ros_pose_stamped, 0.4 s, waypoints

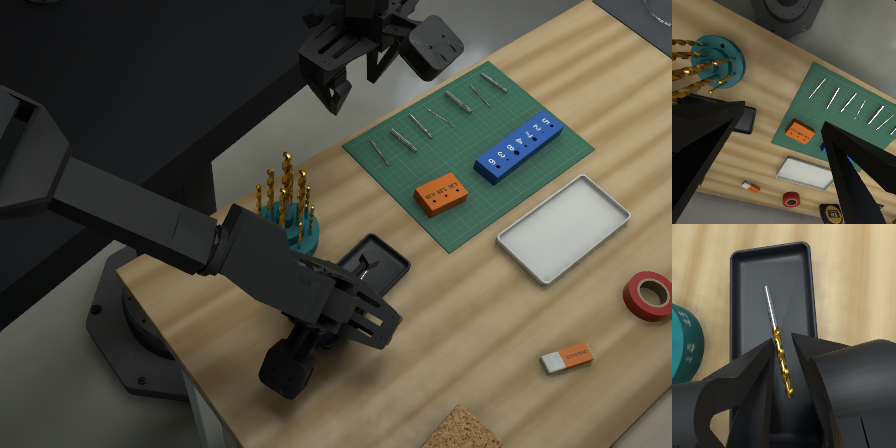R 470 -96 816, -6 52 -85, 99 13 1, 16. L 352 34 982, 4 4 -100, 3 100 4, 66. Camera 659 -449 1566, -30 47 -83, 77 63 8
right_pose: {position: {x: 0.4704, y: -0.0958, z: 0.8158}, orientation: {x: -0.634, y: -0.725, z: -0.183, w: 0.199}}
right_gripper: {position: 0.0158}
left_pose: {position: {x: 0.3516, y: 0.0340, z: 0.9825}, orientation: {x: 0.014, y: 0.999, z: 0.022, w: 0.021}}
left_gripper: {position: 0.0660}

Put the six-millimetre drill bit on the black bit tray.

right_pose: {position: {x: 0.4696, y: -0.0943, z: 0.8423}, orientation: {x: -0.636, y: -0.718, z: -0.191, w: 0.209}}
left_pose: {position: {x: 0.3516, y: 0.0341, z: 0.9825}, orientation: {x: 0.014, y: 0.999, z: 0.021, w: 0.021}}
